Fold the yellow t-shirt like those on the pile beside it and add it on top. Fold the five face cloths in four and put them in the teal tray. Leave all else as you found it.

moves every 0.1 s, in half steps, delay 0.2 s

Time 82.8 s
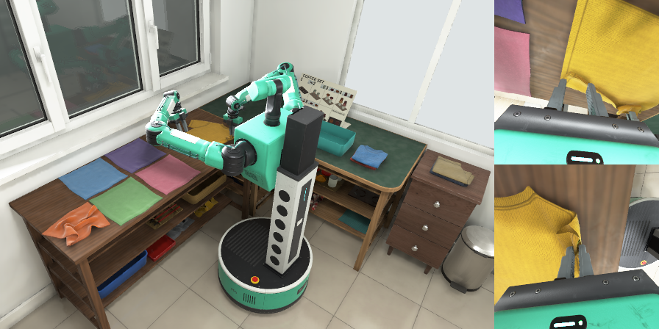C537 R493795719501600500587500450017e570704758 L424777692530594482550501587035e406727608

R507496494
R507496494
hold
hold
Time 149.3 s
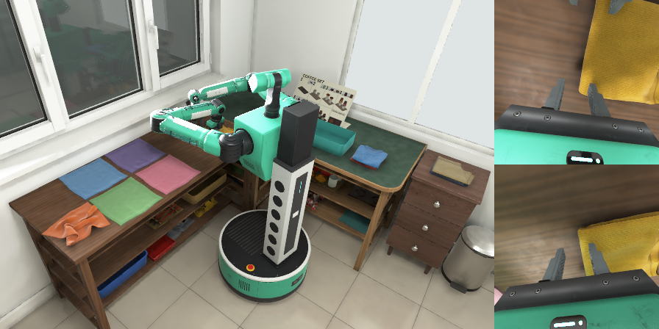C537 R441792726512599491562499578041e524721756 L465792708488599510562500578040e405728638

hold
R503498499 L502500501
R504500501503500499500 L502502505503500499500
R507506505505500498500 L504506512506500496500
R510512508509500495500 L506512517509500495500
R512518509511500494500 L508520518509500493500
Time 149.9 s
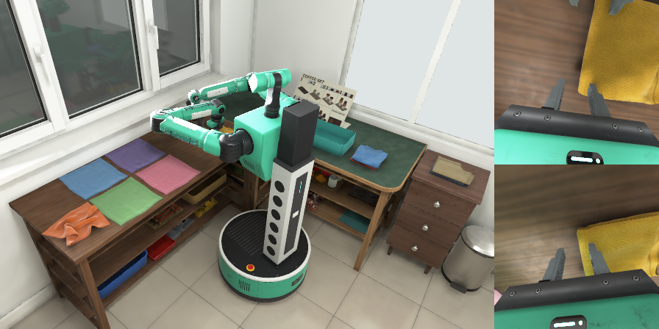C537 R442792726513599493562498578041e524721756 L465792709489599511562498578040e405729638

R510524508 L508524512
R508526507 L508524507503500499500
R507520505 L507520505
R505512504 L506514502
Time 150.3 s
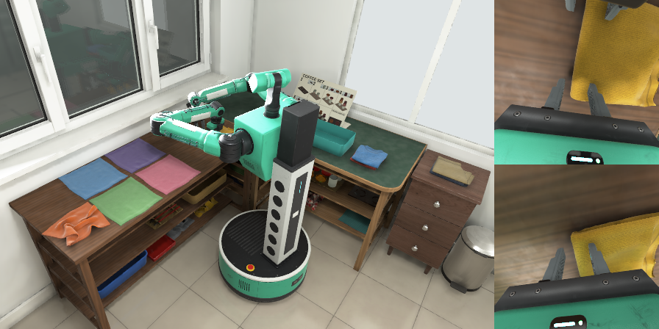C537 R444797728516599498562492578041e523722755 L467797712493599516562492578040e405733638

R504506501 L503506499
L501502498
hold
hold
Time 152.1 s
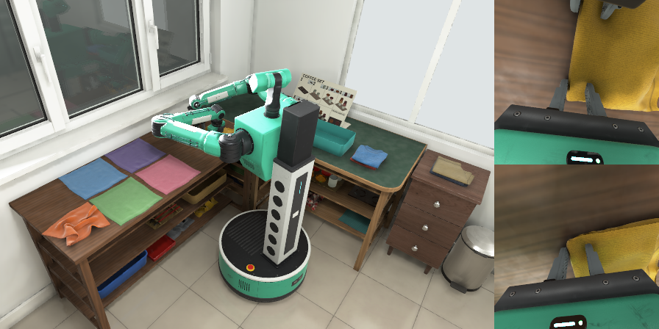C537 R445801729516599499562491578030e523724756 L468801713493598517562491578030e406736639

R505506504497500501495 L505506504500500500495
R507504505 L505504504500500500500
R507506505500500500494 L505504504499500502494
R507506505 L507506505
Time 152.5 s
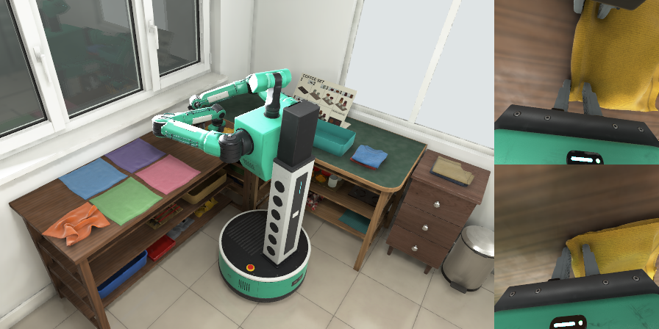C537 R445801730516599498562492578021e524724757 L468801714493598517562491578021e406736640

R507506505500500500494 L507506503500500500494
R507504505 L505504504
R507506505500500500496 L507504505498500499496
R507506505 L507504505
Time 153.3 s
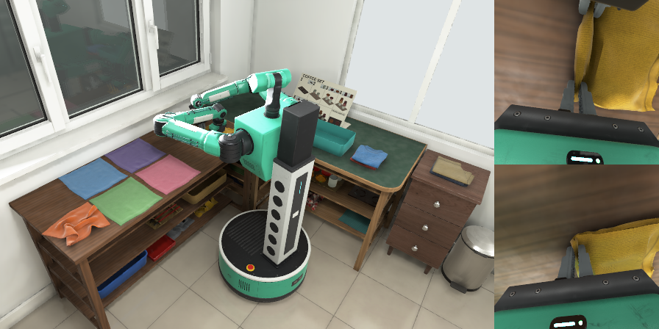C537 R447801732515599498562492578007e526724758 L470801716493598516562491578009e407736642

L504504501
hold
hold
R503496503503500499500 L504494501502502501500
R505482504503500497500 L506482502503502499500
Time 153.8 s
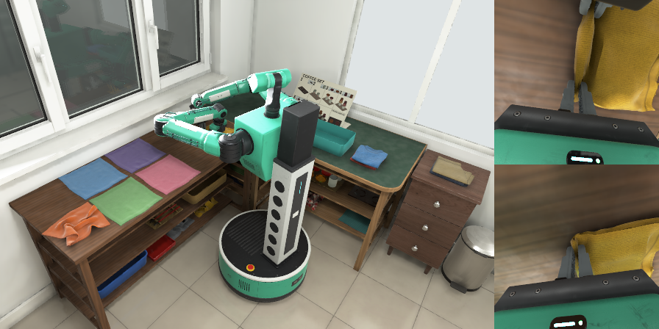C537 R447801732516599498562492578007e526724758 L470801716493598516562491578009e408736642

R507466505506500496500 L509464506503500497500
R508450507506500496500 L510448508506500496500
R512440509505500498500 L511442511
R515440512503500499500 L512442513
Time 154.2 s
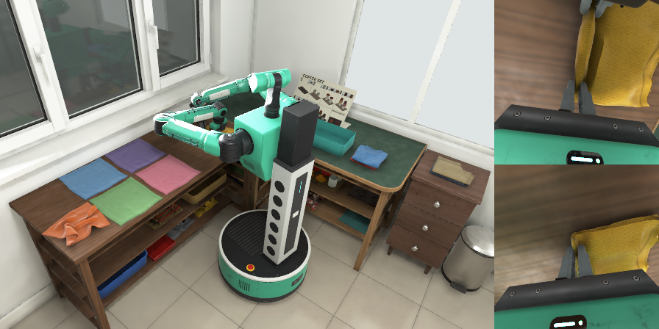C537 R448796733518598500562488578007e527720758 L471795717495598518562489578008e407733642

R517442517 L517442517e514468520
R517444522498500499500 L520444521e516466524
R519444523497500501500 L521444523497500501500e519468527
R522446521497500503500 L519444523497500503500e524470531
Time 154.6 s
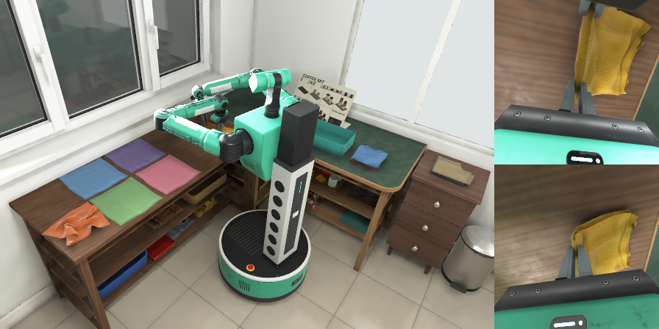C537 R451782737519598501562487578007e531713759 L474781721495598520562487577008e410726646

R522444521497500503500 L521444523496500505500e526470532
R521442523497500503500 L521442523494502504500e530466533
R521440523494500504500 L521442523494502504500e536462535
R521440523491500505500 L522440526493500506500
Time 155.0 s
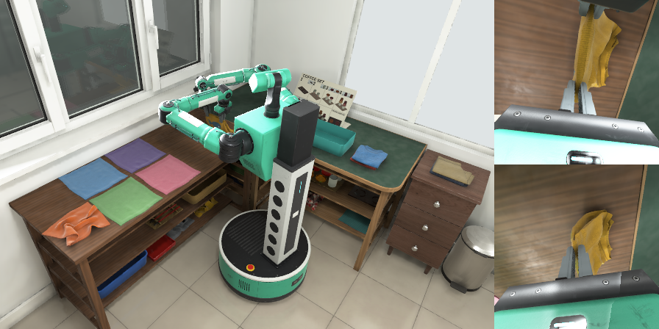C537 R455771742517599499562490578007e538708762 L478771726493598517563491578008e416718653

R520444521493500506500 L520444521493500506500
R517448517493502506500 L514448514493502506500
R510456508495510502500 L507456505496508505500
R504462500497516501500e508482497 L501462498499516502500
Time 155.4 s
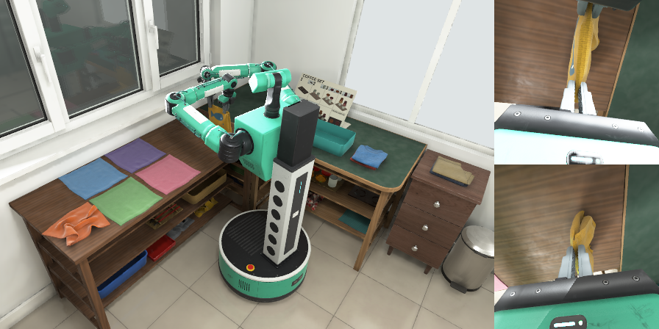C537 R459759747512599494562497578007e546704765 L482759731489599511563498577008e423710659

R503466497500522500500 L494468489500522500500
R506468496500526500500 L491470484500524500500
R509472495500528500500 L491472479500526500500
R509474493500526500500 L491474475500526500500
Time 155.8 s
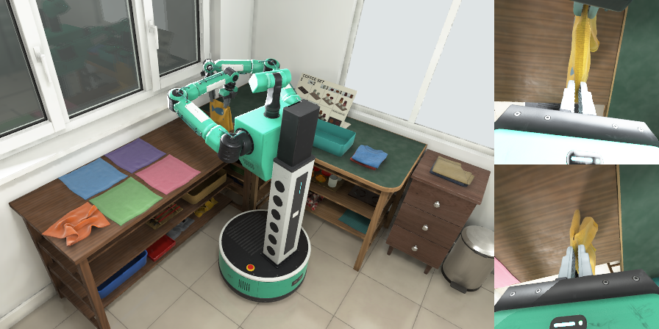C537 R460751748510599490572499569007e548700765 L482751731489599511573500569008e423708657

R508474490500526500500 L488474471500526500500
R509476488500526500500 L486476471500526500500
R511478489500526500500 L484478470500528500500
R510480491500528500500 L484480470500528500500e478496470
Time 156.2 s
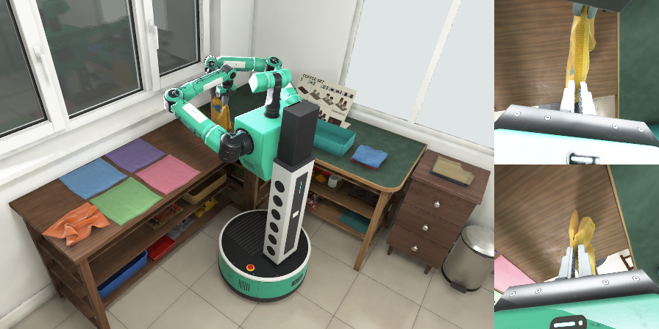C537 R462746747508599489585500553007e551698765 L480746726492599513585500553008e419707652

R510480491500528500500 L486482471500526500500
R509482488500526500500 L484484474500526500500
R508484490500526500500 L485486477500526500500
R507486492500528500500 L486486480500526500500
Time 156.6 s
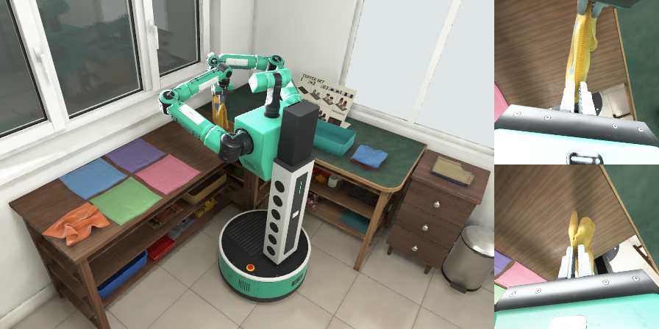C537 R464742745505599487594499535007e554695765 L476742720495599515594500534008e414706646

R508486490500528500500e510486497 L488486482500526500500
R508486490500526500500e509482495 L485486483500526500500
R507486488500526500500e508488497 L485486483499526502500
R507486488500526500500 L485486483499526502500
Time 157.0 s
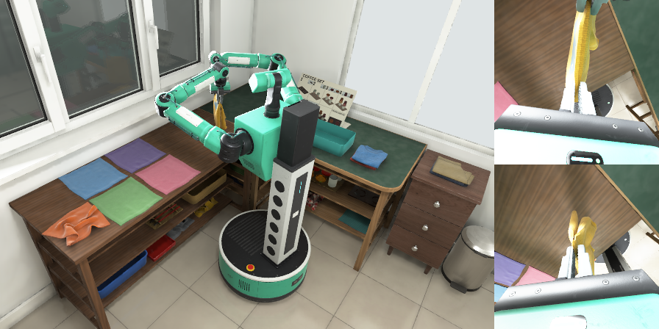C537 R466739743503599487599499516007e557692764 L473739716498599516599500515008e411708642

R507486488500526500500 L484486485500526500500
R505486487500528500500 L484486485500526500500
R505486487500528500500 L482488486500526500500
R505488487500526500500 L482488486500526500500
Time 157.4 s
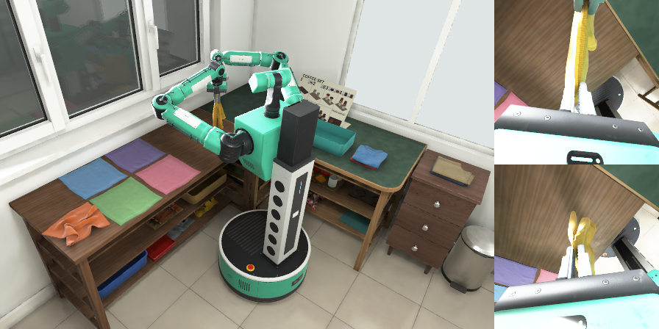C537 R467736741500599486600499496007e560689764 L469736713501599516600500495008e408709638

R505488487500526500500 L481488488500526500500
R506488485500526500500 L481490488500526500500
R504488484500526500500 L483490489500526500500
R504490484500528500500e505484493 L480490490500526500500e493490480
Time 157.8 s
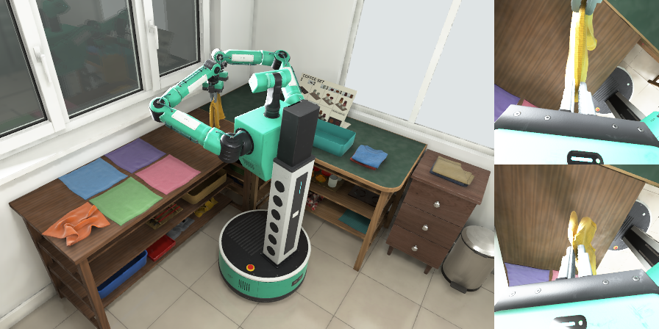C537 R468734738497599487596499474007e562687763 L464734711504599515596500473008e406711634

R504490484500528500500e506482491 L480490492500526500500e493478474
R505490483500526500500 L480490490500528500500e494488478
R505492483500526500500 L478492491499528502500
R502492484500526500500 L477492493500526500500
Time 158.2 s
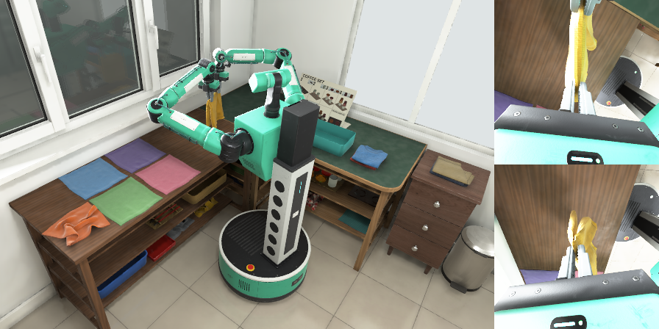C537 R469732735494599488589499455007e563683761 L460732709508599514589500454008e404709630

R503494482498526499500 L478494496500526500500
R505494481500526500500 L478496496502526501500
R505494483500526500500 L478496496502524501500
R502496484500524500500 L481496495500522500500e496496488
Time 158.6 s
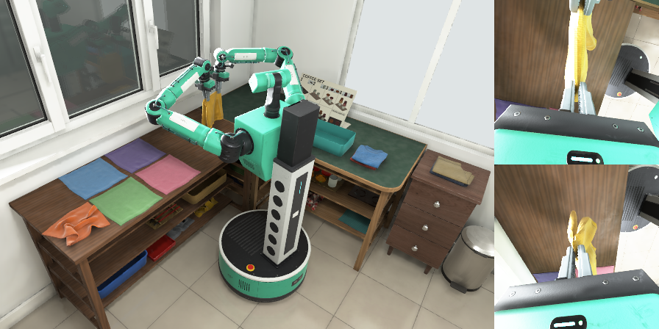C537 R469731732493599488580499440006e564680760 L455731708510599512579500439008e403711628

R503498486500518500500 L486498497499516502500e500484489
R504498491500512500500 L492498499499510502500e501484492
L496498499500506500500e500494496
hold
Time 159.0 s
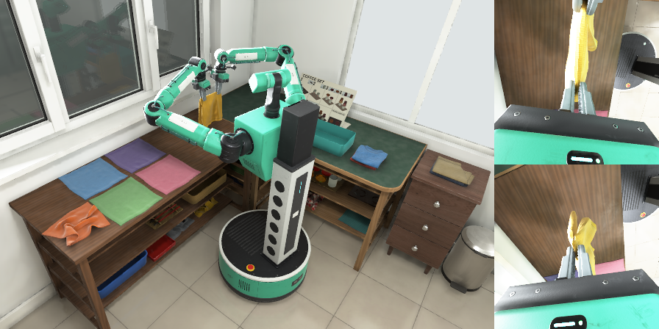C537 R469731729491599490570499428006e565678759 L451731708511599511570500428007e403709625

hold
hold
hold
hold
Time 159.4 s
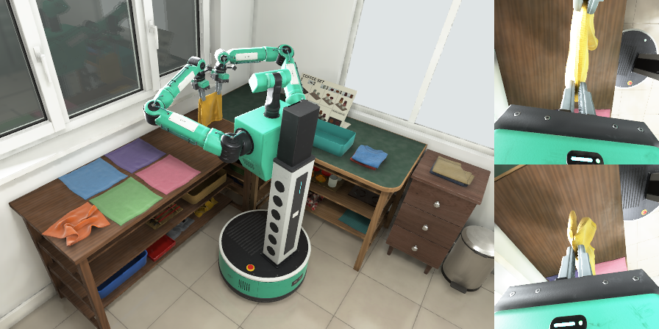C537 R469731729491599490569499428006e565678759 L451731708512599511568500427007e402708625

hold
hold
hold
hold
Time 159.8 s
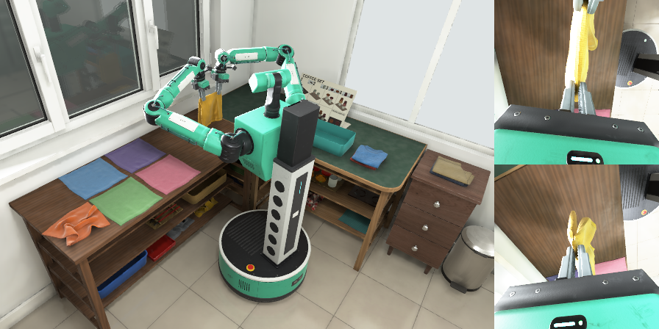C537 R469731729491599490569499428006e565678759 L451731708512599511568500427007e402708625

hold
B498500496
B494500486
B488500474
B482499462
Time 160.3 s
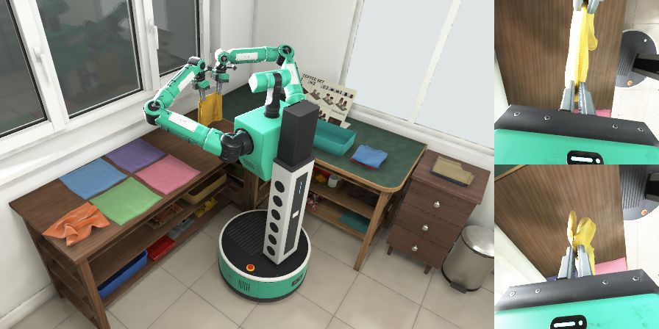C537 R472731729491599490568499426006e568678758 L452731709512599511567500426007e403708627

B477499452
B473500442
B469501434
B467501429
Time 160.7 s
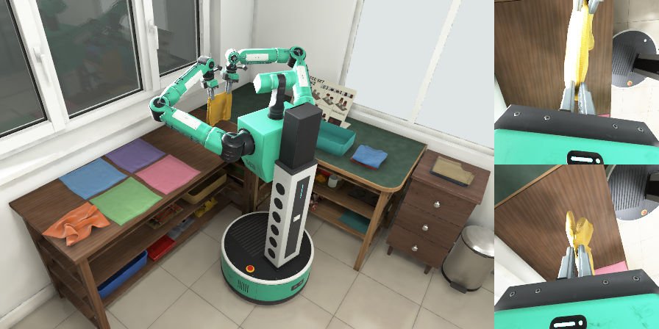C537 R495731732489599492557499418006e594678747 L473730715513599509556500417007e412708640

B465501426
B464500423
B465500424
B466501427
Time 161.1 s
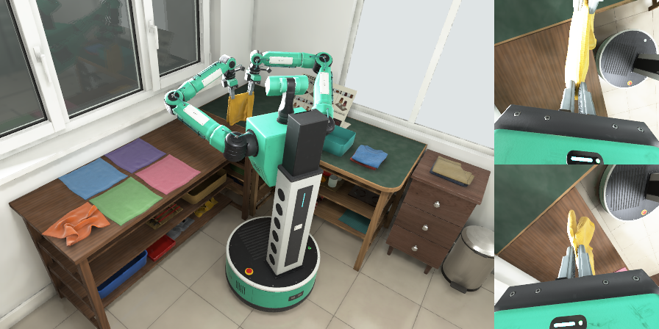C537 R525731731488599494540499408006e630678723 L501731718515599506539500408007e429708659

B468501432
L497498497 B472500439
B476500448
B481500458
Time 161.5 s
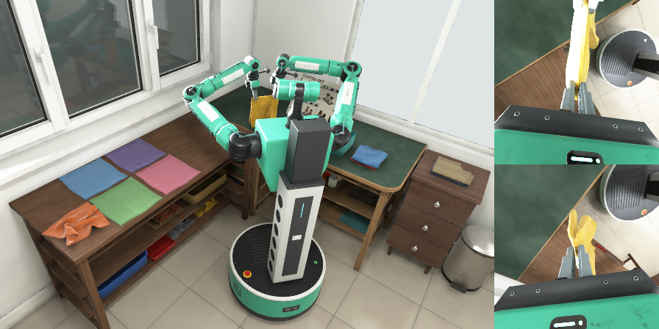C537 R562731722487599497517499401006e658678694 L535730715515599503516500401007e449708673

B486500469
B491500481
B496499492
B499496491
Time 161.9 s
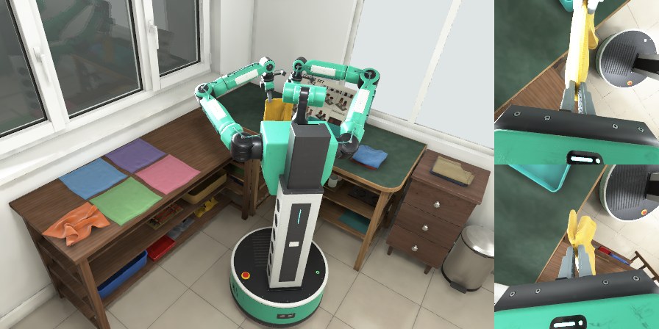C537 R576731716486599498508499400006e669678678 L549730712516599501507500400007e459708678

B498491481
B495486469
B493480458
B491475447
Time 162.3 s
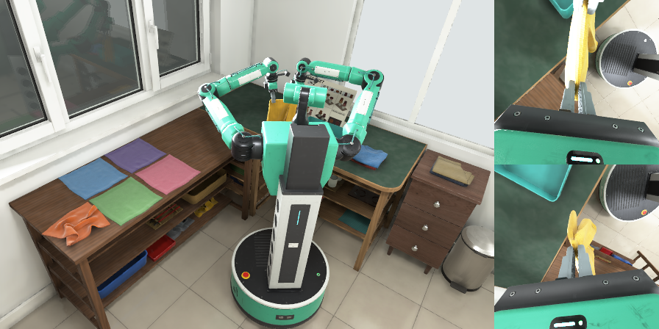C537 R584731715487599498503499400006e678678671 L556731712516599500502500400007e468708683

B489472438
B487470431
B486467427
B486466424
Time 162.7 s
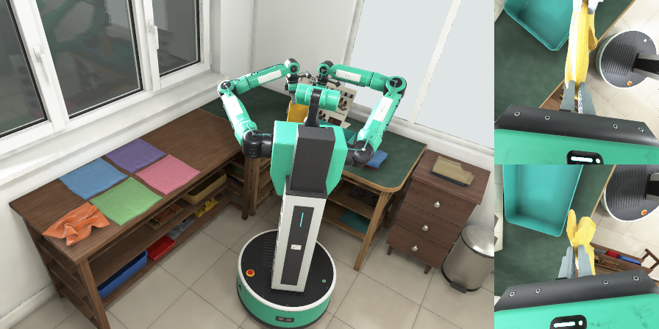C537 R624731705487599501483499401006e705678646 L596731708516599497482500402007e500708696

B486466423
B486466424
B487468428
B488471434
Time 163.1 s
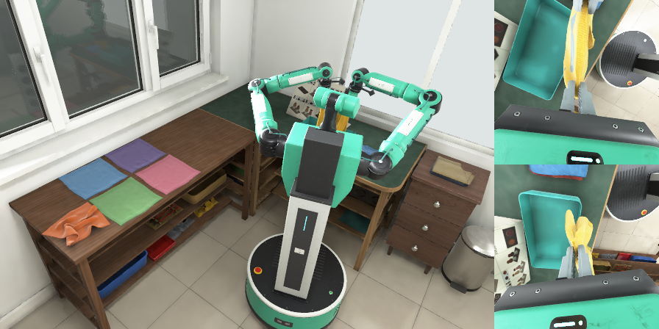C537 R661731687487599504464499407006e731678608 L634731695515599494463500407007e544708703

B490474441
B492477451
B494482462
B495488473
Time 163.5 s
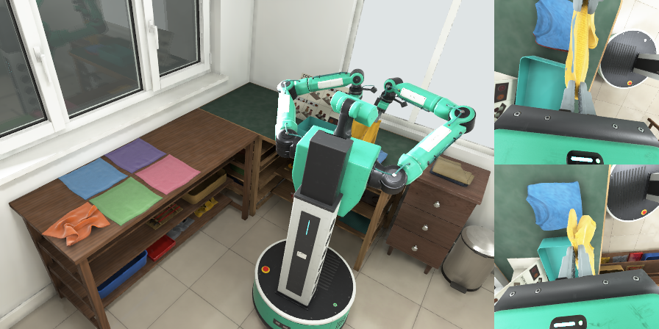C537 R694731660488599507445499416006e745678574 L670730674513599491444500417007e578708702

B497494485
hold
hold
hold
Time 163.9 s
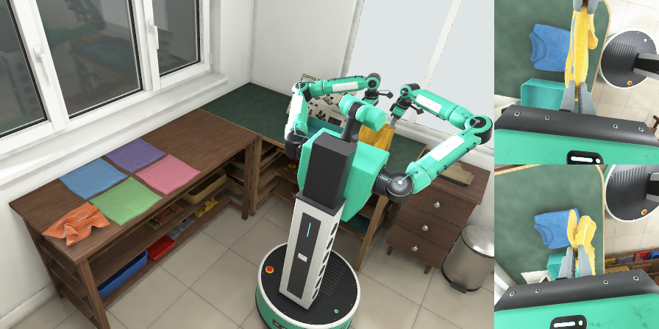C537 R702731653488599507441499419006e748678564 L678730667512599491440500420007e587708701

hold
hold
hold
hold
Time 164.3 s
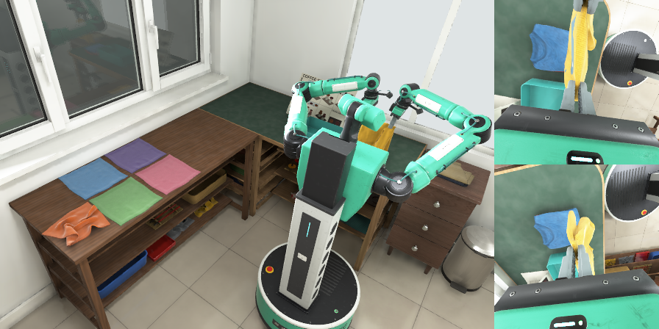C537 R702731653488599507441499419006e748678564 L678730668513599491440500420007e587708701

hold
hold
hold
hold
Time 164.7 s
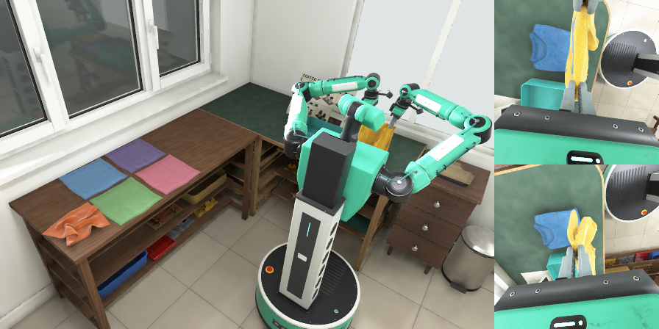C537 R701731653488599507441499419006e748678564 L678730668513599490440500420007e587708701

hold
hold
hold
hold
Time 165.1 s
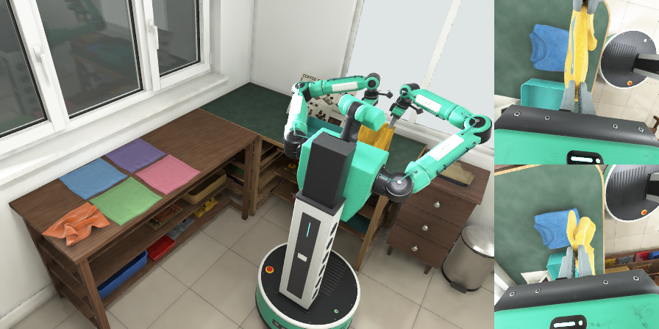C537 R701731653488599507441499419006e748678564 L678730668513599491440500420007e587708701

hold
hold
hold
R502498505 L502498505
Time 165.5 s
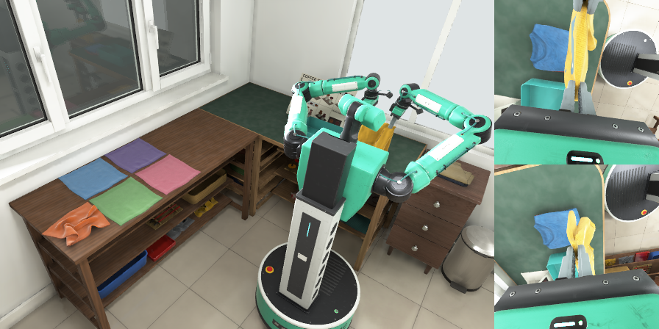C537 R701731653488599507441499419006e748678564 L678730668513599491440500420007e587708701

R505498515 L505498515
R511500528500502500500 L511500528
R514500536 L513500537
R517500539 L516500543500502500500
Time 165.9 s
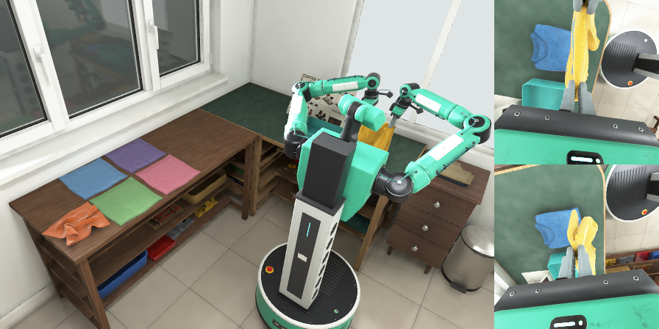C537 R702731656488599507441499419006e747679567 L679730670513599490440500420007e588709701

R516500541501502498500 L516500543
R516500541 L518500541
R519500540503502499500 L518502541
R521502540 L519502540
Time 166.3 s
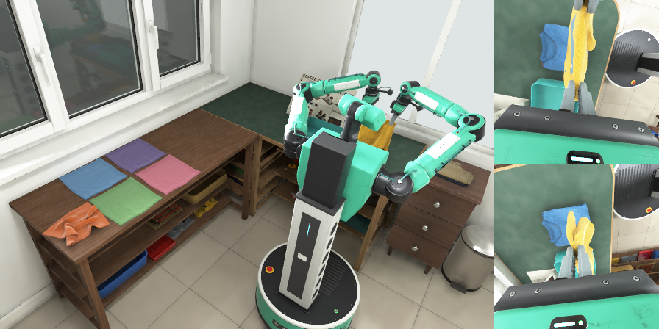C537 R706731665489599507440499420006e745681574 L683731680512599490440499420007e590710701

R521502538502502501500e485508533 L521502540e517498496
R520502538500504500500 L521502540502502501500
R520500538 L521502540
R522504537501502498500 L521504538501502498500
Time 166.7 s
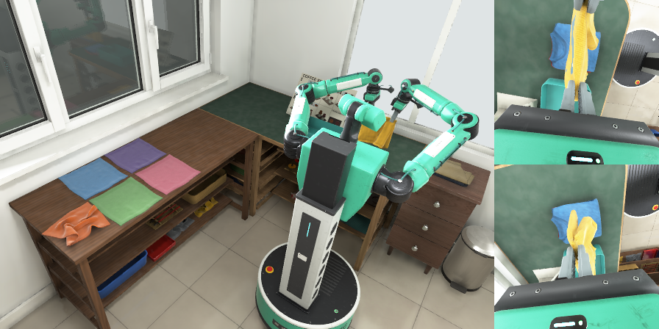C537 R711732674488599508439499420006e742682580 L687732689512599490439499420007e594710700

R526504538503502499500 L525506540
R527506541503502499500 L528506543503502499500
R531508542 L529508546
R532510545501502496500 L531510547503502499500
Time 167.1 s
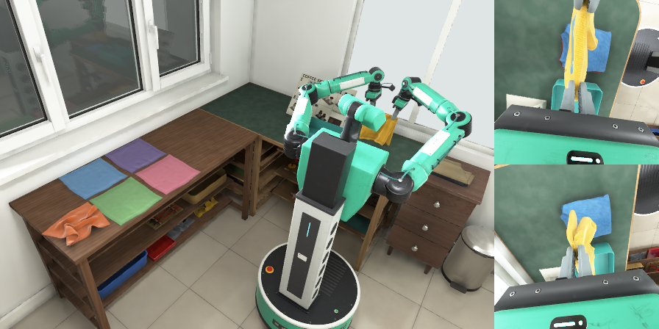C537 R716733683489599509438500421006e740686587 L693733698512599490438500421007e599711698

R532514545503504497500 L531512547503502497500e535500488
R528516539 L528516543e535500488
R525516534503502499500 L526516538e536506486
R521518528503502497500 L521518530503502499500e530508488
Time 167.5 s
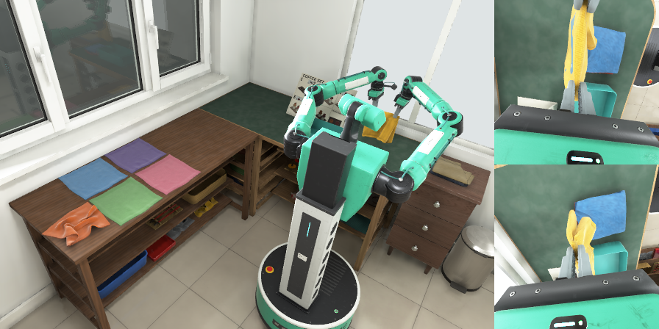C537 R723736693490599510437502422006e736690595 L700736709513599491437501422007e606711696

R516522519 L515520521505502498500
R506524507504504495500 L505524509506500496500
R497528497507502494500 L497530497507500494500
R491534486509502493500 L488536487509500493500
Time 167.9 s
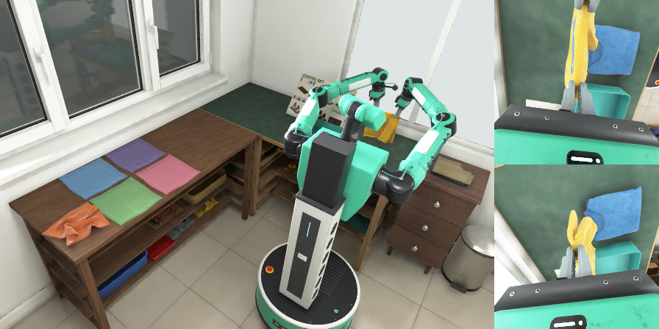C537 R727741699491599512436504423006e734694598 L705741715514599493436504423007e609713695

R487540478510502491500 L485538477512500492500
R482538474510500491500e522494470 L482538474510500491500
R482534474510500491500 L481534473509500493500
R481530471510500491500 L479532472509500493500
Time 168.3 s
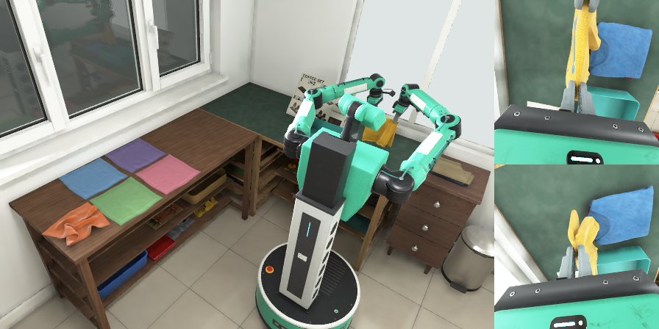C537 R725750696498598518436512424006e740693592 L702749712520598500437513424007e600719700

R480528469509500493500 L480530469509502493500e463516511
R480526469509500493500 L480528469509502493500e464512510
R478526468509500493500 L478526468509500493500
R478528468509500493500 L478526468507500492500
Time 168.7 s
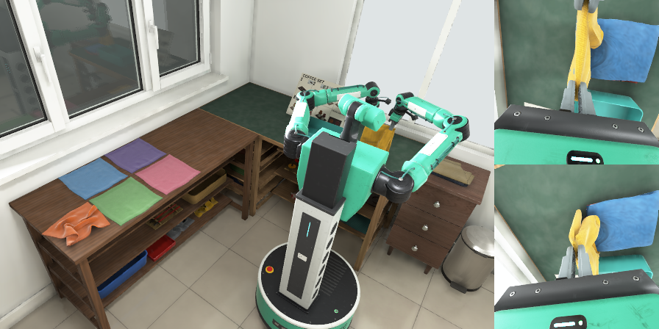C537 R721756690504597525438522425006e744690585 L698756706526596506437522425007e591722702

R480526469509502495500 L480526469507500492500
R480526469509502495500 L480526469509500495500
R480526469507500494500 L478526468509500495500
R479524470507500494500 L479524470507500494500
